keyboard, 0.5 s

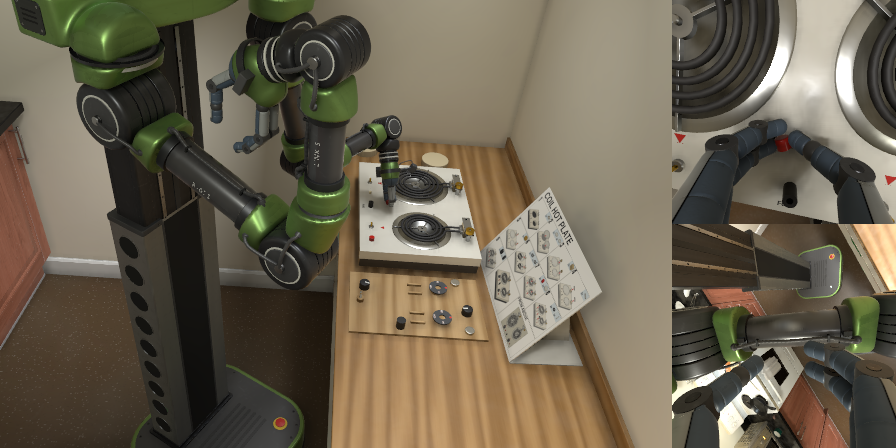R -129 452 796, -40 88 24, 75 47 -47, 40, tips 0 -29 145, 12 28 146, -12 28 146. L 245 1101 1541, 15 99 8, 6 7 -100, 5, tips 0 13 145, 12 -6 145, -12 -13 147. Base. Camera 2049, 4 62 79, 100 -6 0

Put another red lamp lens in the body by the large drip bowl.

L> r5 i3 q1 l6 x5
